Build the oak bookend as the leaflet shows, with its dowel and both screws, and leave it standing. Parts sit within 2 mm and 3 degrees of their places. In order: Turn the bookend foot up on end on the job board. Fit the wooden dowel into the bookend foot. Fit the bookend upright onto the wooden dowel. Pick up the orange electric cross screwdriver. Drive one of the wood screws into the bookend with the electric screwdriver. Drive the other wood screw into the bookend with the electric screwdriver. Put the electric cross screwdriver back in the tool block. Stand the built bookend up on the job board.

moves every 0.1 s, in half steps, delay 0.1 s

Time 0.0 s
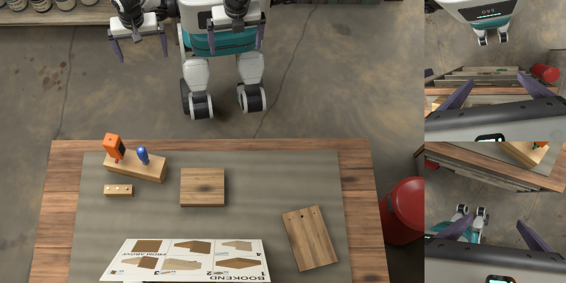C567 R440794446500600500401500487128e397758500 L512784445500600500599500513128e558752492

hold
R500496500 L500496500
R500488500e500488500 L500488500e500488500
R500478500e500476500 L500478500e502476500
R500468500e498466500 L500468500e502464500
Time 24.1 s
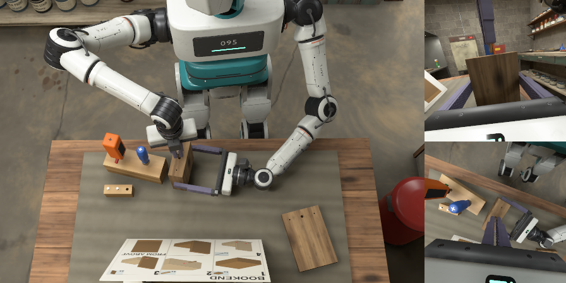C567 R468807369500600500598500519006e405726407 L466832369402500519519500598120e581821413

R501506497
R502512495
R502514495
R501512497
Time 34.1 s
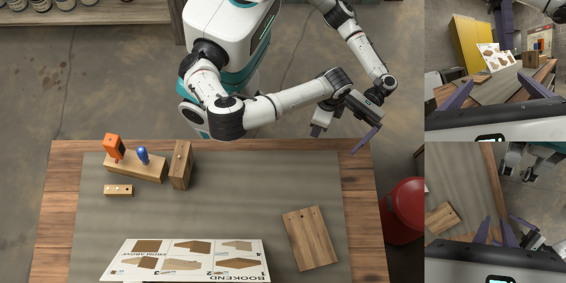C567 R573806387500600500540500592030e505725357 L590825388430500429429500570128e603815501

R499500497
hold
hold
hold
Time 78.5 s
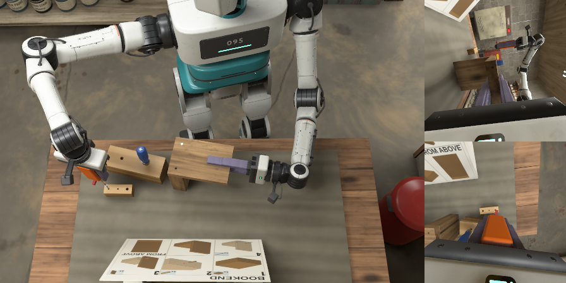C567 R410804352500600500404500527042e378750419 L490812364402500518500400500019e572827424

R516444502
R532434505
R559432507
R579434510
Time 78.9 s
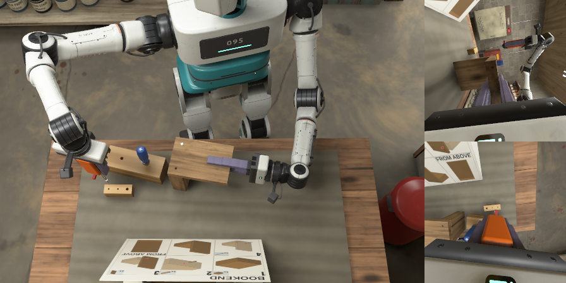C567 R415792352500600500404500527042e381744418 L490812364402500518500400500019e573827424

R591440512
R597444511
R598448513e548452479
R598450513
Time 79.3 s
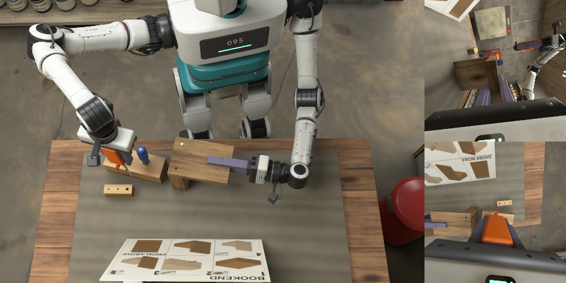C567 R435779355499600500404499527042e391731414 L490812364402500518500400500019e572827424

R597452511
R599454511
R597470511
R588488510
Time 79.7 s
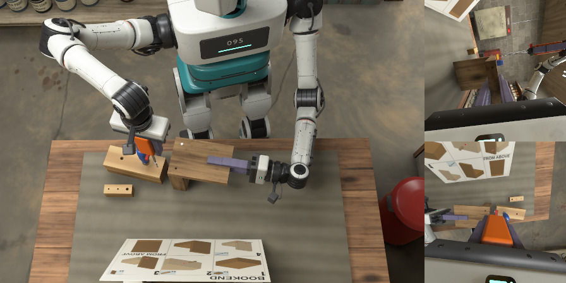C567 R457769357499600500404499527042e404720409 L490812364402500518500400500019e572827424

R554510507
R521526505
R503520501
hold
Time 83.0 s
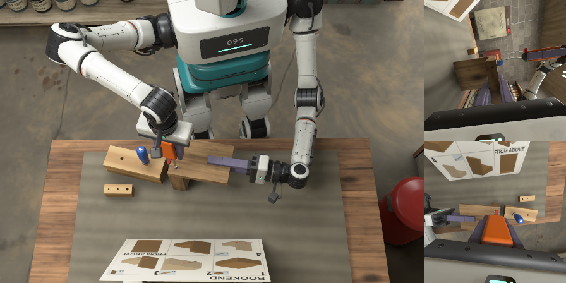C567 R467781358499600498403500526042e409720405 L490812364402500518500400500019e572827424

R500532500
hold
hold
R498532501
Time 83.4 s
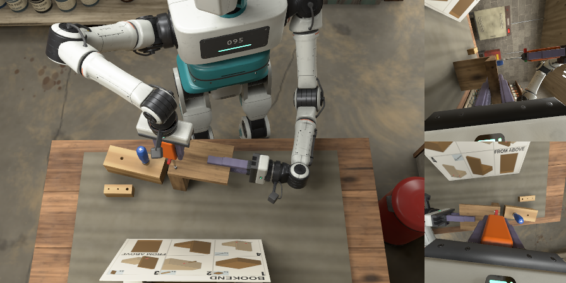C567 R467781358499600499403499526042e409720405 L490812364402500518500400500019e572827424

hold
hold
R500532500
hold
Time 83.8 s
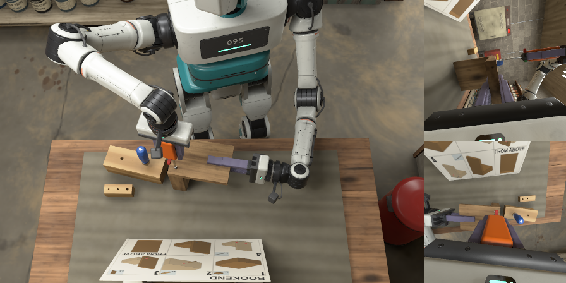C567 R467782358499600498403500526042e408720405 L490812364402500518500400500019e572827424

hold
hold
R498532501
hold
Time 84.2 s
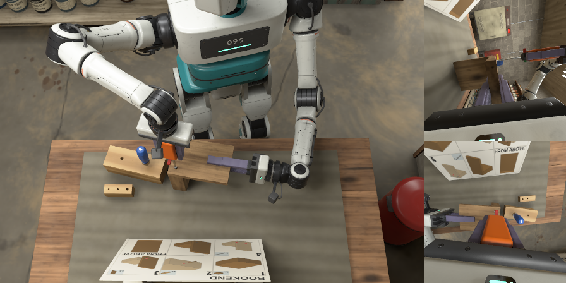C567 R467782358499600499403499526042e409720405 L490812364402500518500400500019e572827424

R498532501
R500532500
R500532500
R500532500
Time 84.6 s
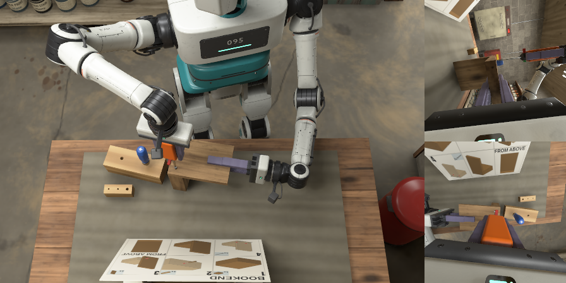C567 R467782358499600499403499526042e408720405 L490812364402500518500400500019e572827424

R498532501
R498532501
R498532501
R500532500
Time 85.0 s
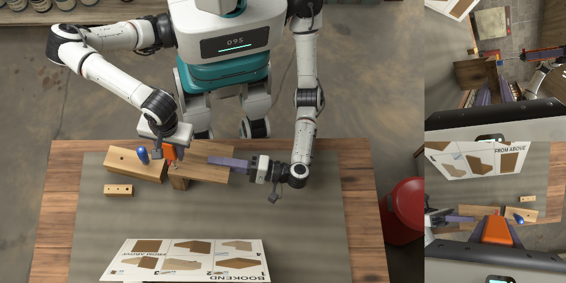C567 R467783358499600499403499526042e408720405 L490812364402500518500400500019e572827424

R500532500
hold
R498532501
hold
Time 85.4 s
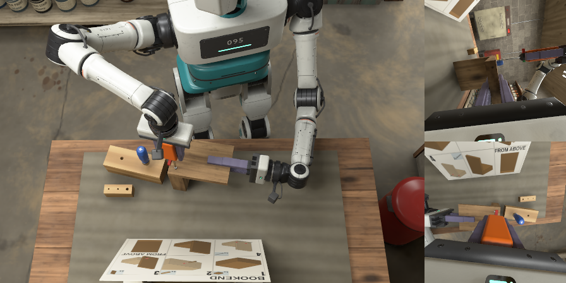C567 R467783358499600499403499525042e409720405 L490812364402500518500400500019e572827424

hold
R500532500
hold
hold
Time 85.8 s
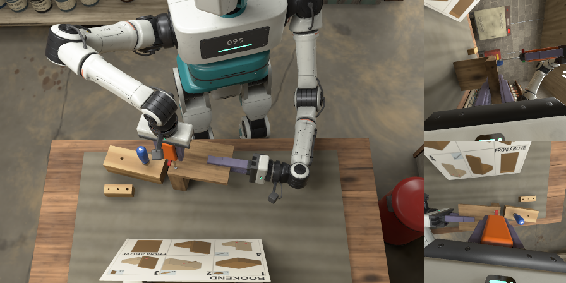C567 R467783358499600499403499525042e408720405 L490812364402500518500400500019e572827424

hold
R498532501
hold
hold
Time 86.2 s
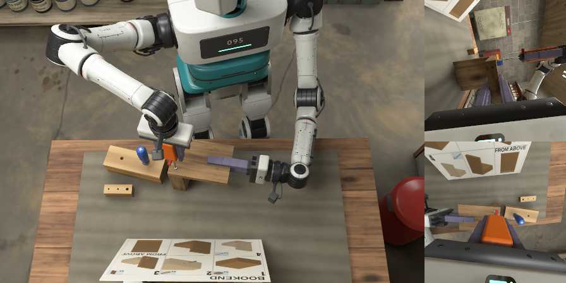C567 R467784358499600499403499525042e408720405 L490812364402500518500400500019e572827424

hold
hold
R500532500
hold
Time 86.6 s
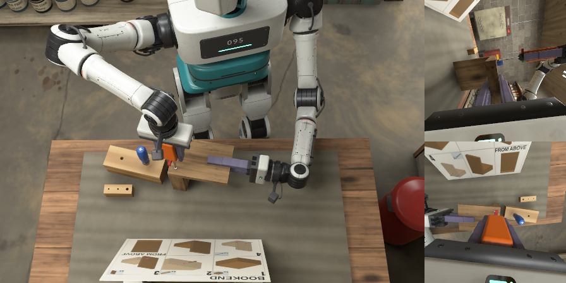C567 R467784358499600499403499525042e408721405 L490812364402500518500400500019e572827424

hold
hold
R498532501
hold
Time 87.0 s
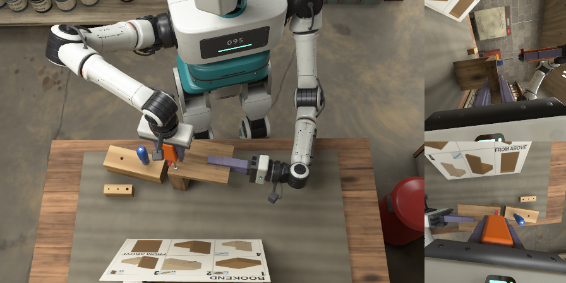C567 R467784358499600499403499525042e408721405 L490812364402500518500400500019e572827424

hold
hold
hold
hold
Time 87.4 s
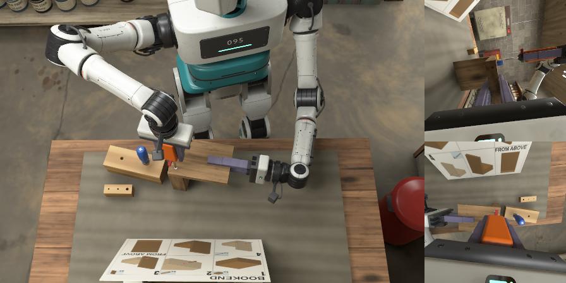C567 R467784358499600499403499525042e408721405 L490812364402500518500400500019e572827424

R500530500
hold
R498530501
R498530501
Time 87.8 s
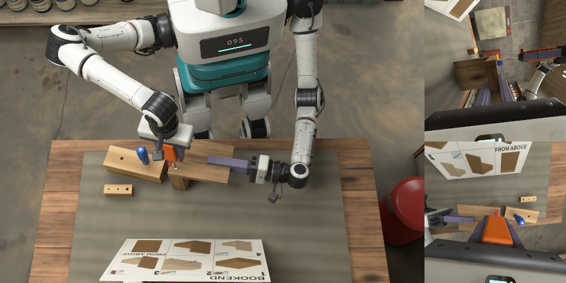C567 R467785358499600499403499525042e408721405 L490812364402500518500400500019e572827424

hold
hold
R498530501
hold
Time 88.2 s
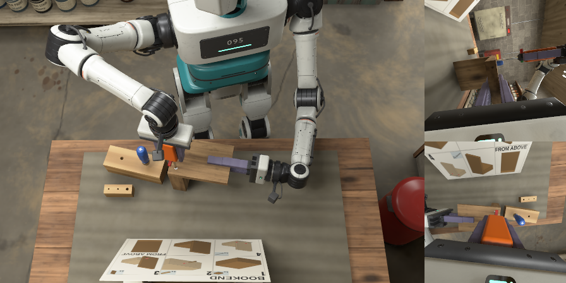C567 R467785358499600499403499525042e408721405 L490812364402500518500400500019e572827424

R500530500
hold
R498530501
R498530501
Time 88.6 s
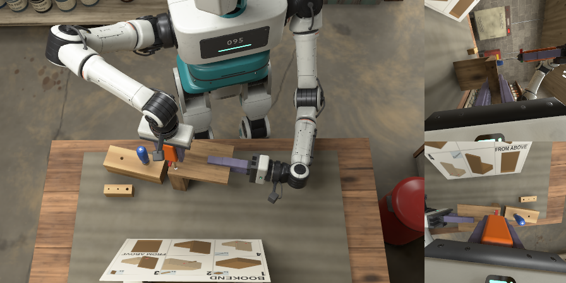C567 R467785358499600499403499525042e408721404 L490812364402500518500400500019e572827424

hold
hold
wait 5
R498506501
R498480501
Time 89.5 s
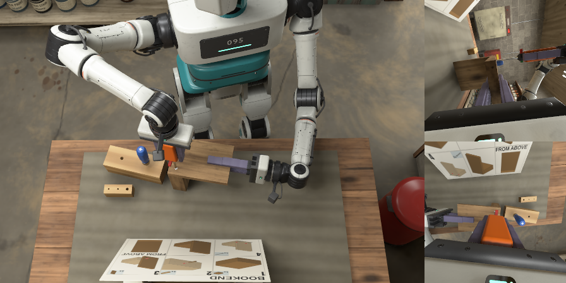C567 R467785358499600499403499524042e408721404 L490812364402500518500400500019e572827424

R487448499
R471422498
R441438493
R412464490
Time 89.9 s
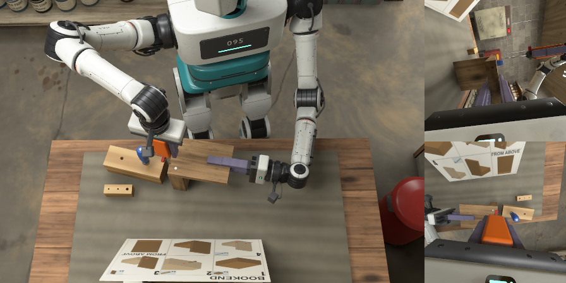C567 R462774358500600500404500527042e408719407 L490812364402500518500400500019e573827424

R395478496
R395482511
R401482533e443522551
R408484549e449512567
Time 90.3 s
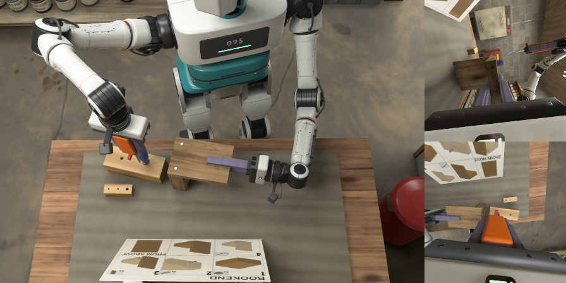C567 R440769358501600500404501527042e397724413 L490812364402500518500400500019e573827424

R418490565e454510579
R430504573e455516582
R449542561e461524569
R469580540e466532550
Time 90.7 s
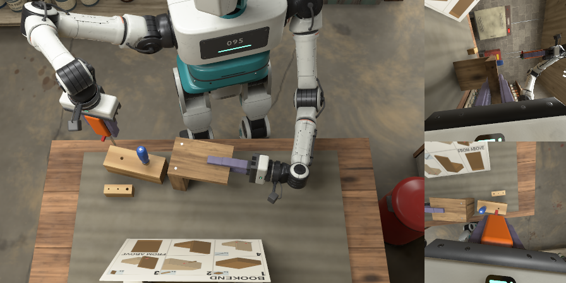C567 R423769372501600499404501527042e385728429 L490812364402500518500400500019e573827424

R486600519e467544526
R495604509e469556504
R500600504e472562494
R501590502e477560492
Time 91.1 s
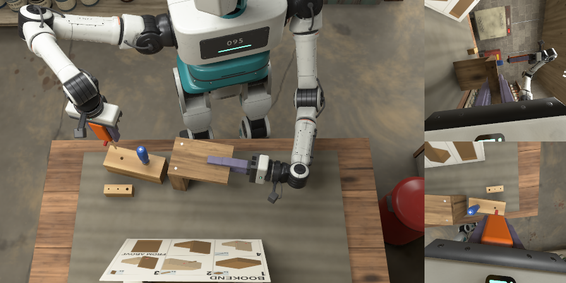C567 R420792376500600500404500527042e378738436 L490812364402500518500400500019e573827424

R500566500e483546496
R500542500e490530497
R503520501e496512500
hold
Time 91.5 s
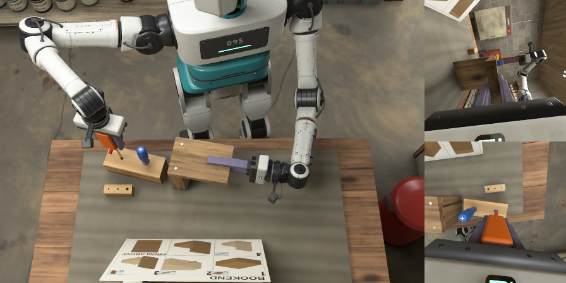C567 R420805376500600500404500527042e374748434 L490812364402500518500400500019e573827424

hold
hold
R499504498
R499514496
R499522496
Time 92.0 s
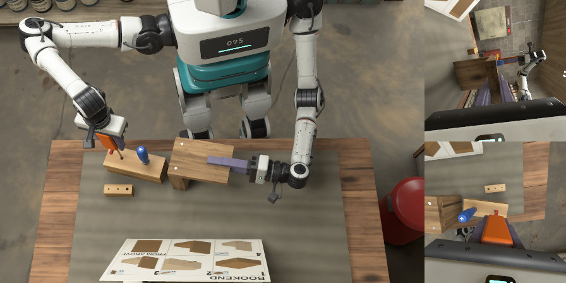C567 R420806376500600500404500527042e374749434 L490812364402500518500400500019e573827424

R499526498
R500536500
R501546502
R499544503
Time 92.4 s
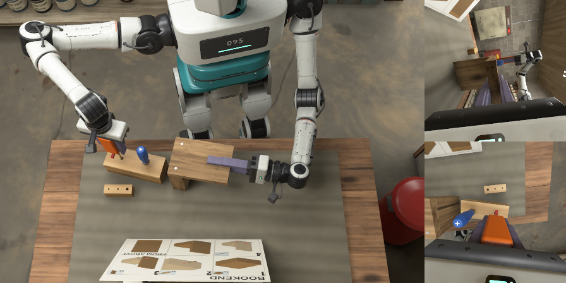C567 R420813375500600500404500527042e373753433 L490812364402500518500400500019e573827424

R501538502
R500528500
R500520500500500500533
R500510500
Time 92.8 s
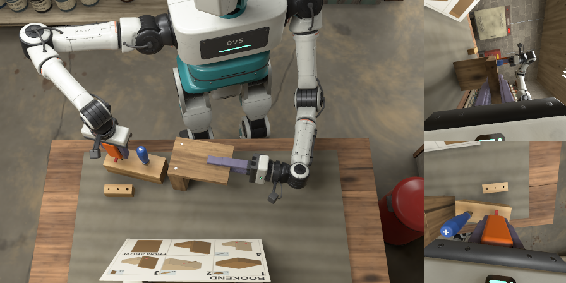C567 R420822375500600500404500527042e373755433 L490812364402500518500400500019e573827424

hold
hold
hold
hold
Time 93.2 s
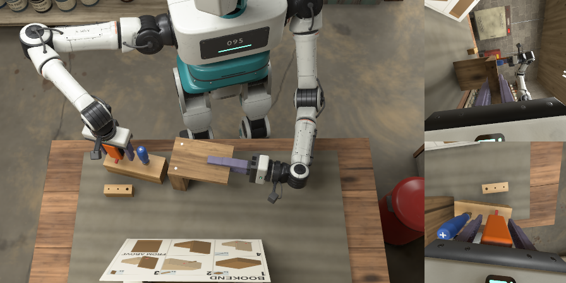C567 R420823375500600500404500527075e373755433 L490812364402500518500400500019e573827424

hold
hold
R498474501 L500478500
R498446501 L500454500499500498500
R501426502 L508428499497500493500
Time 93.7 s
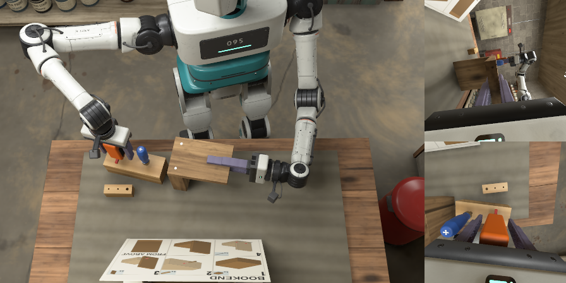C567 R420821375500600500404500527075e373755433 L490811364402502518498400500019e573827424

R503418501 L516422498495500487500
R501412502 L519440495494500474500
R501414502 L519464495492500464500e534438461
R501428502 L518480497490498459500
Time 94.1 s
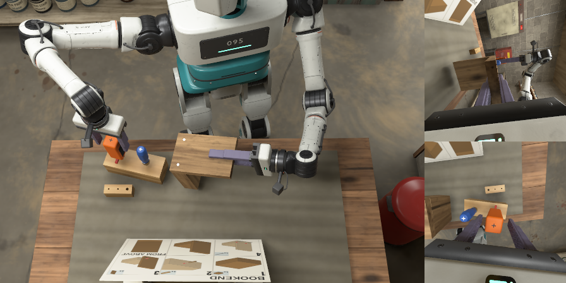C567 R420801375500600500404500527075e374749433 L493797364405524518476403504019e578817416

R500446500 L518484497490500459500
R500470500 L516488496492500458500
L516490496492500458500
L517486495490500459500
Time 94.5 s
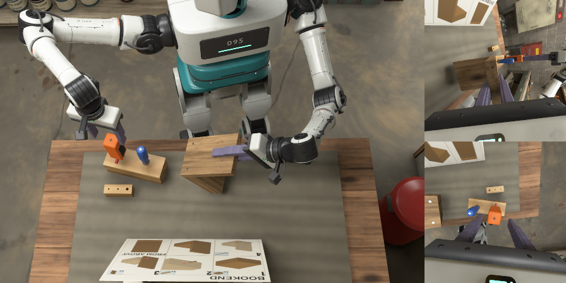C567 R420791375500600500404500527075e377741434 L497795363420558515443419511019e582801407

L519486495490500459500
L518488497489498457500e495416481
L518492497491498456500e499402486
L519490495491500456500e489402489
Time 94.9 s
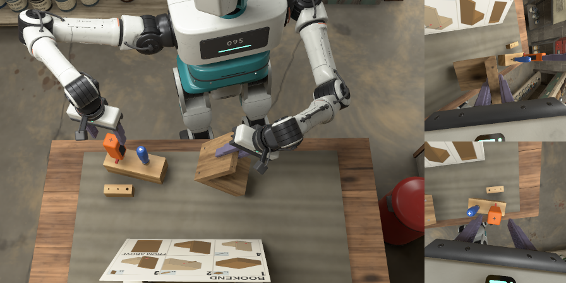C567 R420791375500600500404500527075e377741434 L501794362446583510418445516019e580782402

L519492495489500455500e479398495
L520504496488500453500e472410500
L522520496489500455500e470428505
L520550496491500461500e471458503
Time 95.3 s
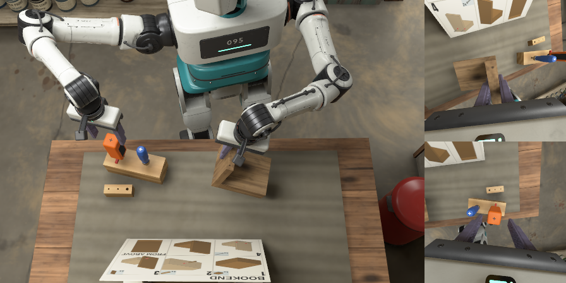C567 R420791375500600500404500527075e377740434 L505795361479598503404478519019e575761400

L516578496493500466500e476498499
L510588498496500480500e486528493
L504582500499500492500e500538494
L505558502e503526497
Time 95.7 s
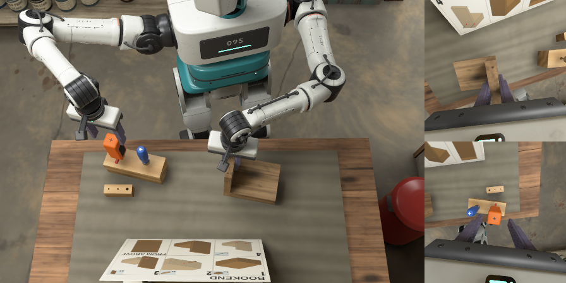C567 R420791375500600500404500527075e377741434 L508813360497600499402498519019e571760400

L503534503
L499518503499500496500
L500514500
L500506500
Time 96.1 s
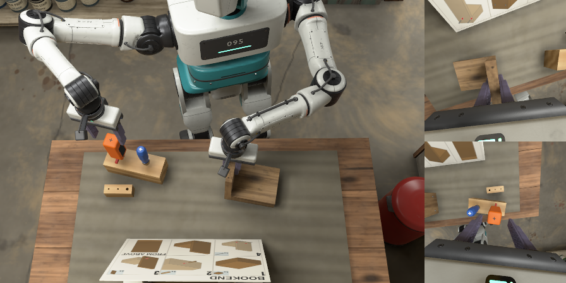C567 R420791375500600500404500527075e377741434 L508821360499600499402499519019e573765400

hold
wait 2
L500494500500500500500
hold
hold
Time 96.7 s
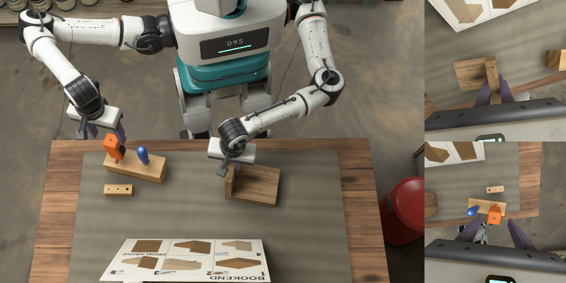C567 R420791375500600500404500527075e377741434 L508822360499600499402500519019e572765400

hold
L500494500500500500500
hold
hold
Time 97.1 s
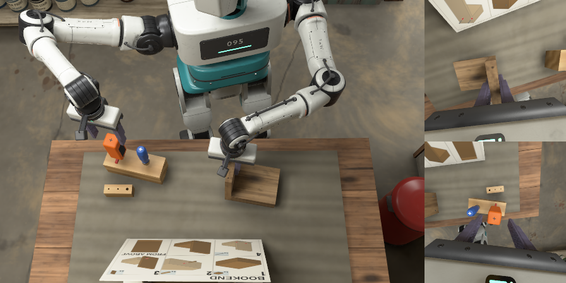C567 R420791375500600500404500527075e377741434 L508821360499600499402499519019e572765400

hold
hold
L499500503500500500540
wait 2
L500500500500500500500
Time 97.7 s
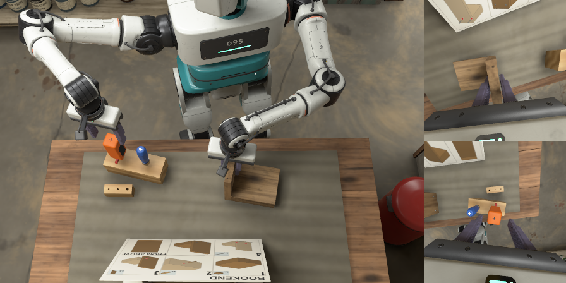C567 R420791375500600500404500527075e377741434 L508821360499600499402499519036e572765400

L502502499
hold
L500488500502500499500
L500464500
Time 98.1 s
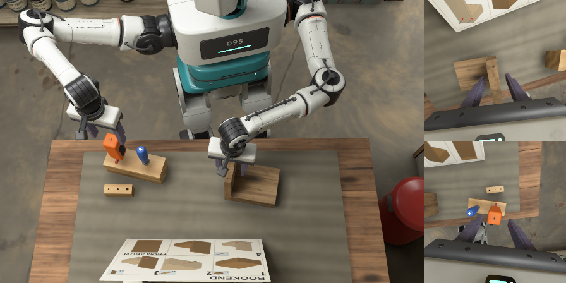C567 R420791375500600500404500527075e377741434 L508821360499600499402500519059e572765400

L503434501
L503408501e488444507
L500394500e482424514
L498390501e476414520
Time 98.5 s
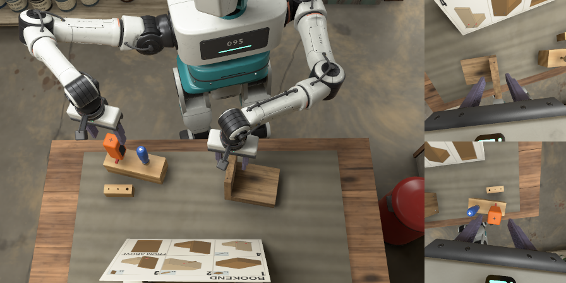C567 R420791375500600500404500527075e377741434 L508805360499600499402500519059e570758400

L498404501e475424523
L500426500e479450517
L502456499e487474510
L502482499
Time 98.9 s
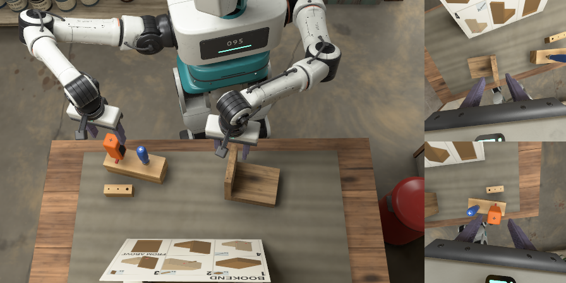C567 R420791375500600500404500527075e377741434 L508786361499600499402500519059e565742405

hold
hold
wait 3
L500502500
hold
